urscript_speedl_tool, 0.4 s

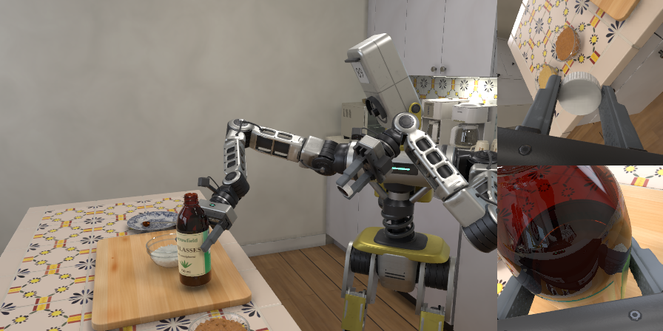R -151 428 1020, -52 52 -68, -79 1 61, 79. L 220 283 978, -73 62 -31, 45 76 46, 38. Camera 568, -1 22 97, 100 2 0

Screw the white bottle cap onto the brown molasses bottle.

speedl(in_tool([0.003, -0.001, -0.003, 0.00, 0.00, 0.00]), a=5) # right
rq_move(95) # right
speedl(in_tool([0.000, 0.000, 0.000, 0.00, 0.00, 0.00]), a=5) # left
rq_move(189) # left
